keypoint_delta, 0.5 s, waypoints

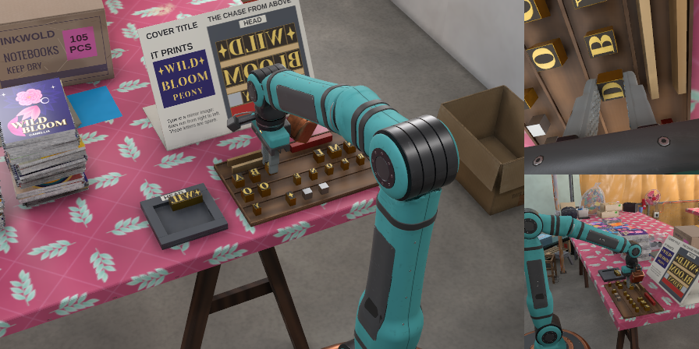R 11 1336 1541, 0 100 0, -41 0 91, 25. Camera 1378, 0 66 75, 100 1 0

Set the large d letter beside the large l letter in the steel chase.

R448472473497500506501500497
